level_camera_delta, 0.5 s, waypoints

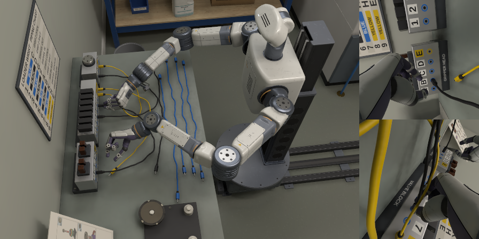R -354 1260 956, -95 31 -7, 12 14 -98, 0, tips 16 38 124, 16 57 125, 6 45 63, -10 42 56, -22 41 51. L -286 1213 664, -42 55 -73, 89 9 -45, 10, tips 15 -30 125, 15 -65 126, 7 -44 74, -10 -40 66, -22 -39 60. Base. Camera 1322, -1 82 57, 100 2 0

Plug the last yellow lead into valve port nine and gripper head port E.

R489500503500500500500t501510497i502489496m500500500r499502499l500500500 L499501500500500500501t500500500i500499500m500500499r500500500l500501499
